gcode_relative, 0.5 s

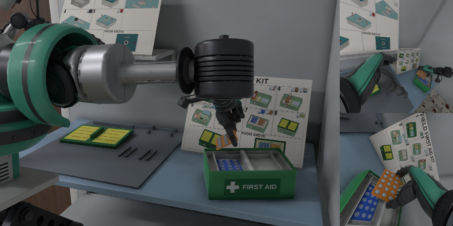R 485 -433 139, 13 -35 -93, 95 32 2, 89, tips 15 -7 124, 24 98 125, 6 97 125, -10 43 56, -22 42 51. L 438 34 386, -11 -83 -55, -98 17 -7, 96, tips 15 12 123, 21 -106 124, 4 -106 125, -13 -107 122, -28 -104 102. Base. Camera -470 -656 507, 87 39 -29, 41 -91 -1

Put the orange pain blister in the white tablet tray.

T1 G91 G1 X-9.3 Y-90.3 Z-2.7 A-5.7 B-1.7 C4.9 S74.3
